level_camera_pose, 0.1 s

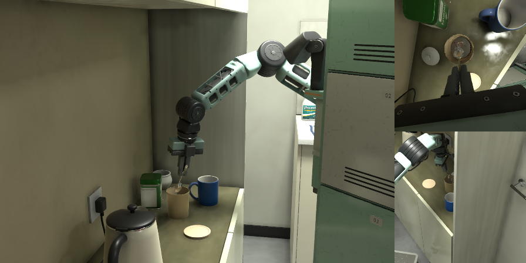R -54 498 1424, -13 99 11, 91 8 40, 6. Camera 672, 0 24 97, 100 1 0
R487624606487599511591508540006

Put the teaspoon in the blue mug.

R486623608492600503591507540000
